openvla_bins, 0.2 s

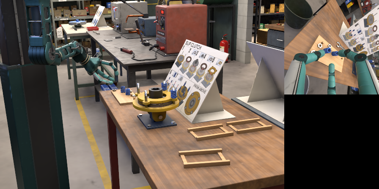R -146 -81 1792, 84 53 9, 20 -14 -97, 43, tips 0 -30 152, 25 15 152, -26 15 152. Base. Camera 529, -4 -96 -29

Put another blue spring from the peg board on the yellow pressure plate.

127 129 130 128 128 128 75 128 128 128 128 128 128 128 128 128 128 128 128
